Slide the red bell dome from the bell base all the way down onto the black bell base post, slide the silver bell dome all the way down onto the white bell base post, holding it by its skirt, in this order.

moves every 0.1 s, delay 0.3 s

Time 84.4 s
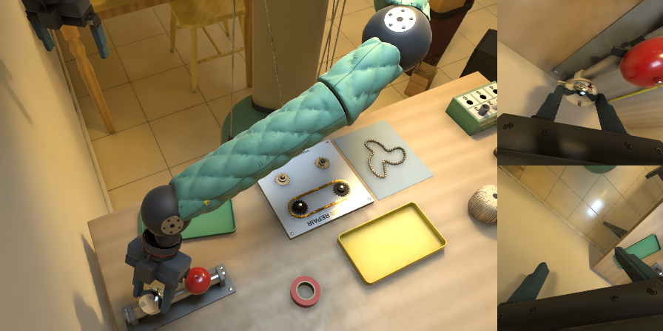C555 R410644424500600500598500480110e346631524 L451705313477587456588500453053e566619406

hold
hold
L501497502
L501493501
L501487500500500500506
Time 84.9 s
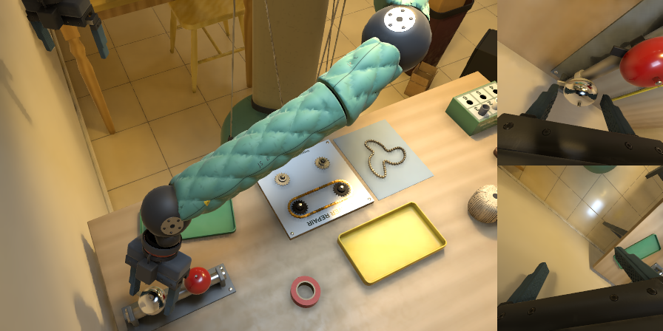C555 R410644424500600500598500481110e346631524 L451705313477587456588500453070e566619406

L501476500
L502467503500500500507
L505458509e506482495
L508456514500500500505e511479494
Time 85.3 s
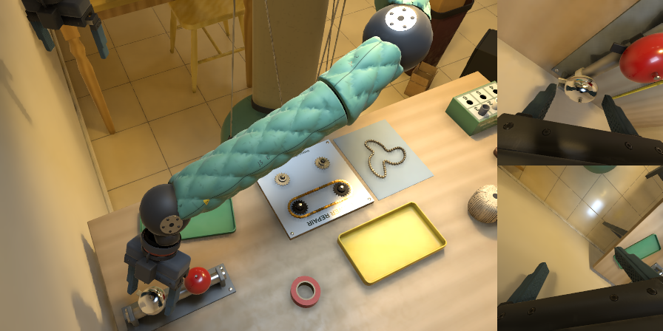C555 R410644424500600500598500480110e346631524 L451702313477587456588500453076e567617405

L510459518e514481495
L510469519
L508480515500501500500
L505488510
